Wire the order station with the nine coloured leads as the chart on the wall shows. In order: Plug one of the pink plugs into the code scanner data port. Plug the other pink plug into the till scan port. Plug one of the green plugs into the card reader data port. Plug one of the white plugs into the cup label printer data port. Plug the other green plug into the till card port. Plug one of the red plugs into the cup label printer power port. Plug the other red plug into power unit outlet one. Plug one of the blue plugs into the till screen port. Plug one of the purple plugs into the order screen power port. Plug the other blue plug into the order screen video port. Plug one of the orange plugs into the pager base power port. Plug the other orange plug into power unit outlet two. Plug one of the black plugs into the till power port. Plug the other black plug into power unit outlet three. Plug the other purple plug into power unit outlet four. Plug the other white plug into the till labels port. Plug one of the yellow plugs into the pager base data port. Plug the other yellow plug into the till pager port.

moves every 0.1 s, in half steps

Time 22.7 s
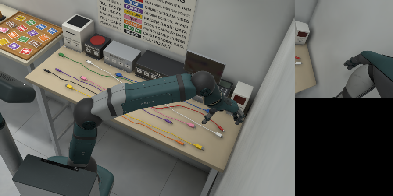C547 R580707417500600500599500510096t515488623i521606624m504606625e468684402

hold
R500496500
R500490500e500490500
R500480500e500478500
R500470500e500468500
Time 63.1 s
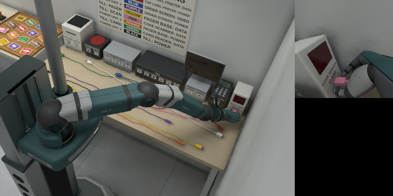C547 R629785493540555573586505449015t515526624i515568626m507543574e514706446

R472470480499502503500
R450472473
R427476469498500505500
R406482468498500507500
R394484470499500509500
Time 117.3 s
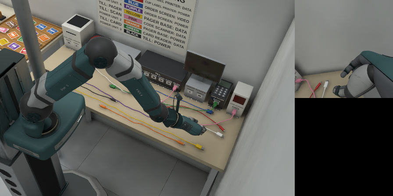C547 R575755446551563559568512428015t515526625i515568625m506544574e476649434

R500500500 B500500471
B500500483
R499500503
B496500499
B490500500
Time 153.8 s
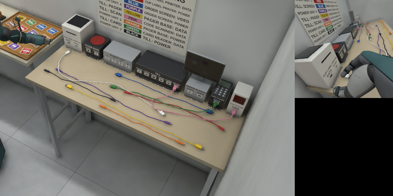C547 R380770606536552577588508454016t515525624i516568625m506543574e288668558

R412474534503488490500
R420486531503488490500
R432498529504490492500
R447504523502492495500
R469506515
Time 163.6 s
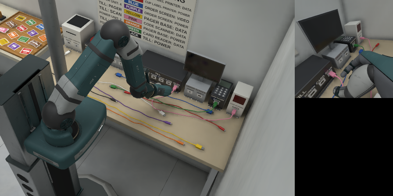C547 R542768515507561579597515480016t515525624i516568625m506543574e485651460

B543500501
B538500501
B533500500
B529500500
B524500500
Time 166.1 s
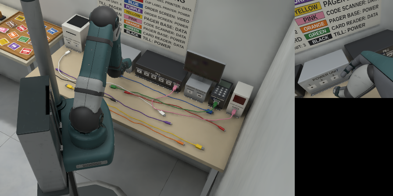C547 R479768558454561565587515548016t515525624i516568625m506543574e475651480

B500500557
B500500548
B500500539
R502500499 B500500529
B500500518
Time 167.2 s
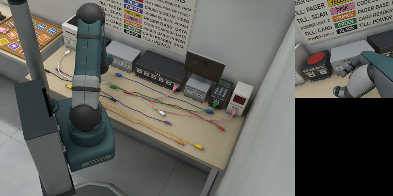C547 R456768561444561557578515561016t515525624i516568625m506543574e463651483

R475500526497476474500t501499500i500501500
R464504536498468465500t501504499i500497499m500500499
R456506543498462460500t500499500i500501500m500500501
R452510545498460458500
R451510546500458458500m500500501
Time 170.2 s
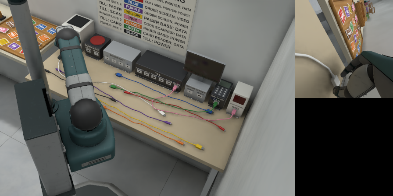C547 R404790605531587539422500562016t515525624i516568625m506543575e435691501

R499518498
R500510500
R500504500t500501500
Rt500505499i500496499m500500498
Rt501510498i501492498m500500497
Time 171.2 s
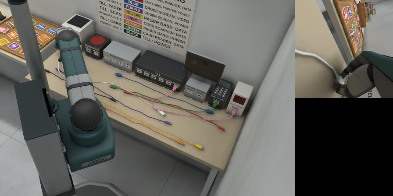C547 R404792605531586541421499561006t515532623i516563624m506544570e435693502

R498504501534472477500t500500501i499500500
R498504501537474478500t500501500
R500504500539478479500i500499500
R501506502540482481500t500502499i500498500
R503504501526490489500t500503501i500498501m500500507
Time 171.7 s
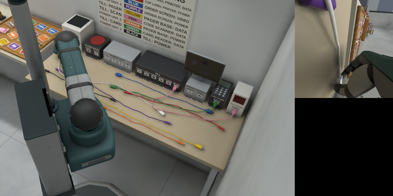C547 R403793607532557576408500540007t515532624i516563625m507543567e433695502

R502502499i500501501
R500498500502500499500t500501500i500499500m500500505
Ri500498499m500500499
R500500500t500504499i500494499m500500497
Rt500506499i501493499m500500497
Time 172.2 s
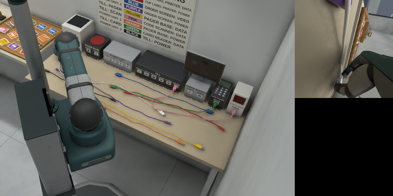C547 R403793607532553578408500538006t515532624i515562625m507543572e433696502

Rt501510498i502490498m500500497
Rt501512496i502488496m500500497
R500494500t501512496m500500497
R500490500t501513496m500500497
R500484500m500500497
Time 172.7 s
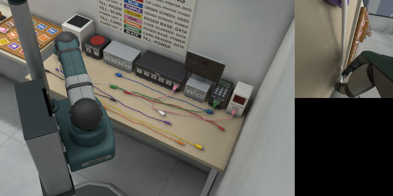C547 R403792607532553578408500538004t515534624i516561625m507543568e433695502

R501478497m500500497
R501474497
R500472500m500501498
R500482500
hold
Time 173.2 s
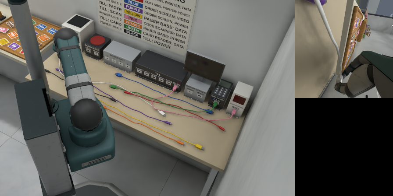C547 R403786607532553578408500538004t515534624i516561625m507544564e434690501

Rm500501499
hold
hold
R497498510498500501500
R492496518
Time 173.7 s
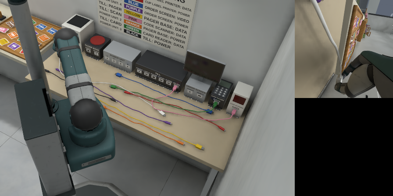C547 R403786609532554578408500538004t515534624i516561625m507545563e434690501

R491494522498500501500
R492496520496502501500
R498498518
R504498516
R504498511
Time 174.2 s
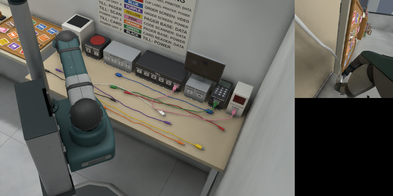C547 R402785614533555577408500539004t515534624i516561625m507545563e434694502

R505500509
R505500507
R505500507
R505500509501502502500
hold
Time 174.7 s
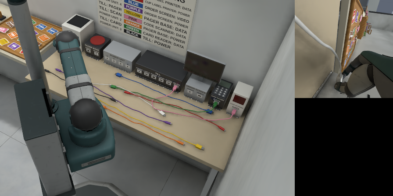C547 R403785614533555576408500540004t517535624i516562625m507545563e434695502

hold
hold
Rt499510497
hold
R501500502
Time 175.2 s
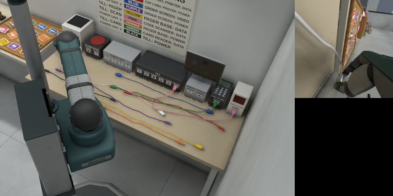C547 R403785615533555576408500540004t517535624i516562625m507545563e434695502

R499500498502498499500
R497500492
R493500488500498500500
R490500484
R490500484500498500500
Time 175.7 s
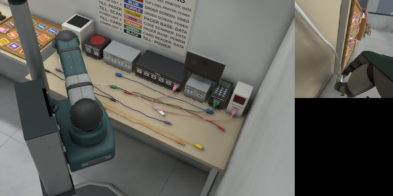C547 R402785612532555577408500539004t516535624i515562625m507545563e434693501

hold
hold
R500498500
hold
hold
R504500505497502503500
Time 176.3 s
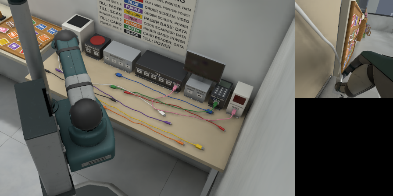C547 R401785611532555577408500539004t516535624i515562625m507545563e433692501

R508500510496506506500
R509500512498504505500
R509498512501502502500
R506498511
R505500509500502500500
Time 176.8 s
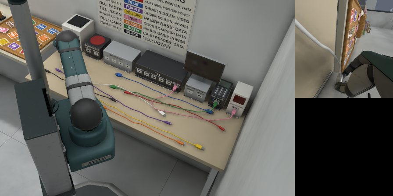C547 R403785614533557575409498541004t515535624i515562625m507545563e434694502

R505500507
R505500507
R505500507t499511497
hold
hold
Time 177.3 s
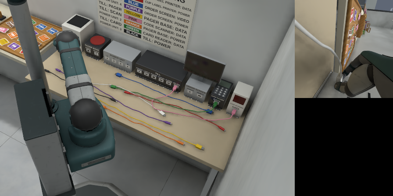C547 R403785615533557575409498542004t516535624i516562625m507545563e434695502

hold
R503502503
R500502500
R498502494
R496500489500498500500
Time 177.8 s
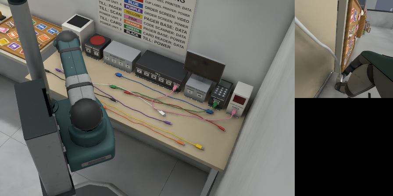C547 R403785614533557575409497542004t515535624i516562625m507545563e434694502

R493500486t499511496i502487496
R490500484500498500500
R492498490
hold
hold
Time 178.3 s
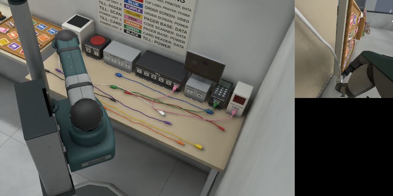C547 R401785611532557576409497540004t513534624i516561625m507545563e433692501

hold
R500500506502504510500t503512497
R502502512504508518500
R505502513503508514500
R507500512
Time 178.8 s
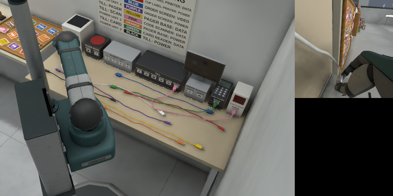C547 R402785614530559575411489545004t514534624i516561625m507545563e434695502

R507500512
R504500511
R503498508
R505500507500502500500
hold
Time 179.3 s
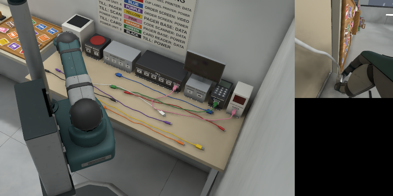C547 R402785615531559575412489545004t515534625i516561625m507545563e434696502

hold
R503500508495498491500t500514495i502487496
R503500509490496484500t500516494i502485495
R503500509492496490500
hold
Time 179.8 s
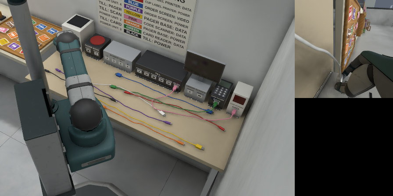C547 R403785616533560573410497543004t516535624i515561625m507545563e434696502

R505500507499500498500
hold
hold
R504502505
Rt501520493i504480493
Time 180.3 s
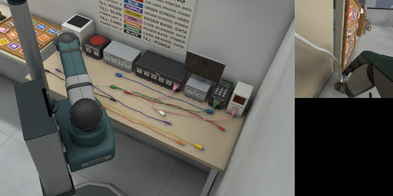C547 R403785616533560573410497543004t515535624i515561625m507545563e434696502

R504504505502498495500t503531486i506469485
R505504507504496492500t503534483i506466482
R505504509t503534483i505466482
R506502511t503534483
R509502514
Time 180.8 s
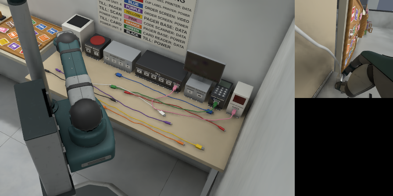C547 R403785616534558574409500542002t516536624i516561625m507545563e434696502

R512502515
R514502516500502500500
R514504514
hold
hold
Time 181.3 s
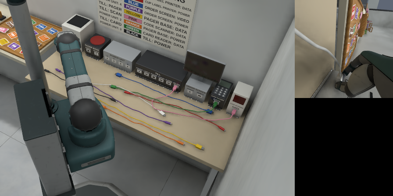C547 R404785617534558574409500542002t516536624i516561625m507545563e435697503

R501502502500500500500
hold
hold
R506502504
R500500500500500500500
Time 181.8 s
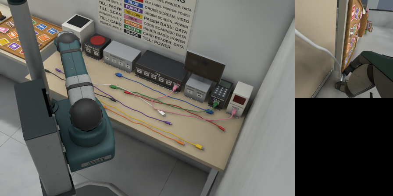C547 R403785617534558574409500542002t516536624i516561625m507545563e435697502

hold
Rt504534483
hold
R500500500
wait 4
Rt502518493i503482493
Rt500501500i500499500
Rt500498500i500502500
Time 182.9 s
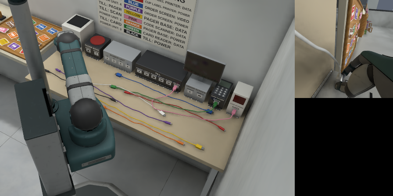C547 R403785617534558574409500542003t516535624i517561625m507545563e434697502

Rt500496500i499504500
Rt500492500i500507500m500500502
R502500499t500492500i499507500m500499506
Rt499495500i499502500m500498507
Rm499499508
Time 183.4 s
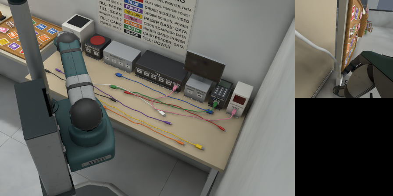C547 R403785617534558574409500542016t515526624i515569625m507544568e435697502

Rt500501500
Rm500500502
Rm500500502
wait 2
R500488494
R497478486500498500500
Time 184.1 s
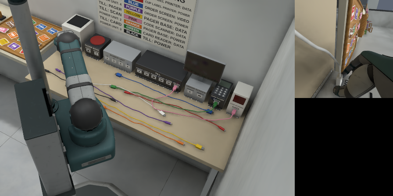C547 R403785616534558574409500542014t515527624i515567625m506543574e435695502

R487470469502496499500
R477472455500494500500
R474478452500494500500
R478486457500494500500
R486492473
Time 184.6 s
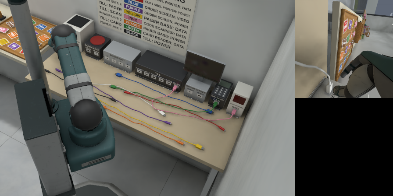C547 R398778606530558576407500537014t515527624i515567625m506543574e432683498

hold
hold
hold
Rt500499500i500502500
Rt500491502i499511502
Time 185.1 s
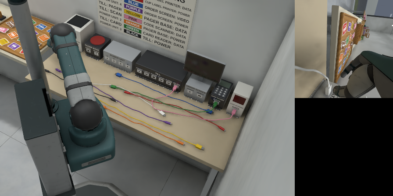C547 R397778605530558576407500537014t515527624i515568625m506543574e432682498

Rt499477502i499525501
Rt500467500i500532499
Rt500470497i501526497
Ri501515497
hold
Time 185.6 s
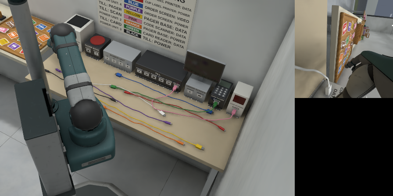C547 R397778605530558576407500537069t515490624i515604624m506543574e432683498

hold
hold
Ri500501500
R507500495498502501500t500515501i500490501
R519498489494506506500t500516500i500488502
R535498479489512510500t500514498i500487501
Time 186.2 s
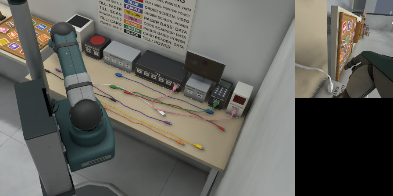C547 R400778603531561573408498540052t515502624i515595626m506543574e433681497

R547502466486516516500t500509493i500488492
R558504456483520519500t501511485i500489489
R571508444478526523500t501510485i501489483
R584508438477532525500t501511489i501491488
R589508434476534528500t501512495i501490493
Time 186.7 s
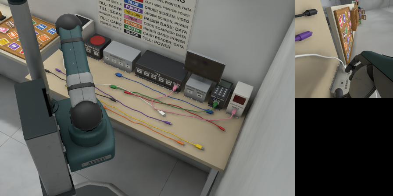C547 R418780588531578554422489561028t516518608i516576608m506543574e440670495

R590510431476538528500i501490498
R592510431476540528500t501508500i501494500
R593510433478542527500t500501499i501497499m500500499
R594510432478544527500t500496500i501497500m500500501
R594510430479546529500t500502499
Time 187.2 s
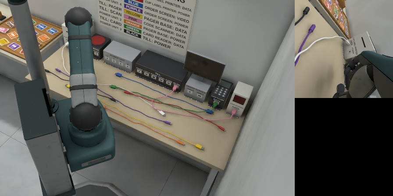C547 R439783570524593528450487585016t517525606i518568607m506543574e450660490

R594510430480546528500t500505498i501490497m500500499
R594510430482548526500t500501500i500497500m500501500
R591510433484548525500t501503501m500501500
R584510438485546524500t500504500i500497500m500500499
R574508446489542521500t501502500i500501501m500500501
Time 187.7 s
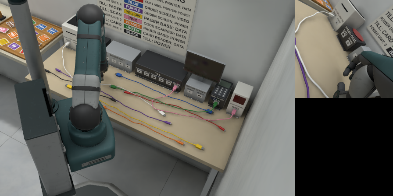C547 R462786549505600506498494600008t517530606i518562607m506544573e462653486

R560512455489536517500t500503498i500497499m500500499
R547516466491528512500t500499501i499503501m500500501
R532516478495518508500t500500501
R516508490t500499501i500502501
hold
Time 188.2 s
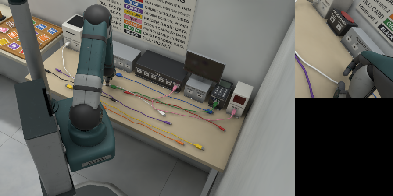C547 R470789543496600501516500599009t517530607i518564608m506544574e468653486

R504500499500500500500
hold
R494502502500498500500
R478506504500494500500
R467514503500492500500
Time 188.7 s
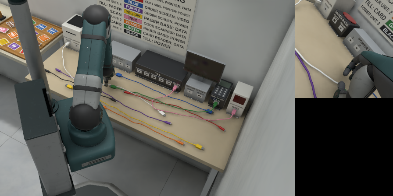C547 R467790543497600500513500599009t517530606i518564608m506544574e467654486

R467524503500492500500
R473526501500494500500
R485524499
R496518499
R498516501
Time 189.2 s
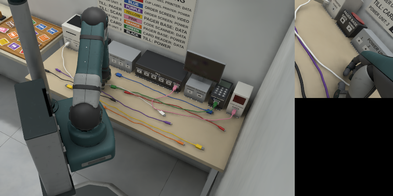C547 R463796543497600500510500599009t517530606i518564608m506544574e465659490

R500512500
hold
R499504498
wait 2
Rt500505500i500496500
hold
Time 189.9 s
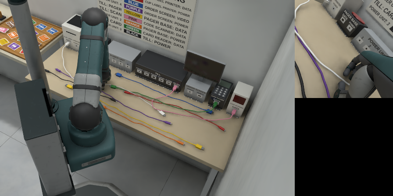C547 R463797544496600501510500599008t517530606i518563607m506544574e465660491

Ri500496500
Ri500496501
Ri500496501
Rt500498501i500496501
Rt500496500i500496500
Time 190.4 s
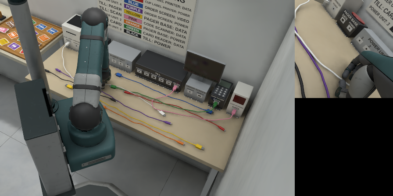C547 R463797544496600501510500599001t517534606i519557608m506544574e464660491

Ri500495500
hold
Rt500499500i500498500
Rt500504499i500499499m500500499
Rt501507498i501496498m500500497
Rt501509497i501494497
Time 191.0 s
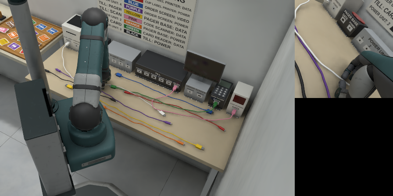C547 R463797544496600500510500599000t518535605i519552606m506544573e464660491

Rt501508497i501494497m500500497
Rt501507497i501495498m500500497
Ri501494498m500500497
Rt501507497m500500497
Rt501508497i501493497m500500497
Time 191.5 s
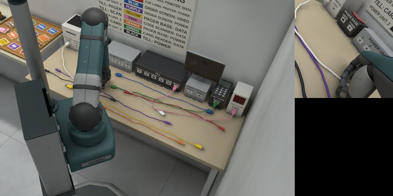C547 R463797544496600500510500600000t518537606i519550606m507544568e464660491

Rm500500497
R501494497t501509496m500500497
R499476498i501493496m500500497
R499462509i501492495
R498458524t501509495i501492495m500501498
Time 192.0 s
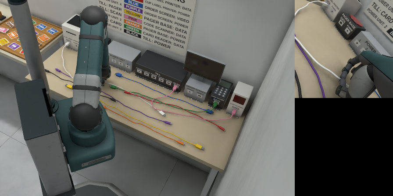C547 R463792545496600500510500600000t518537606i521550607m507544564e464656488

R497464539500498500500
R496474548
R496478553
R496480553
R495480551
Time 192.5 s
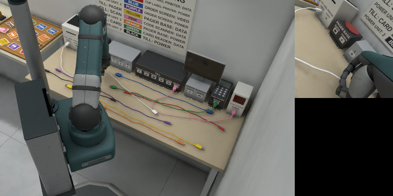C547 R462786557496600500509500600000t518537606i520550607m507545563e463655487

R492478550501500502500
R487478547
R477478542501498502500
R466478536501498504500
R458480530501498504500
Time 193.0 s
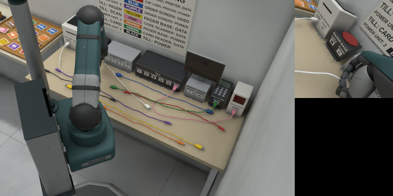C547 R456779570494600500508500600000t518537606i520550607m507545563e461656488

R456480526501498504500
R454480525499498504500
R454478525499498504500
R454480525499498504500
R454480527500498506500
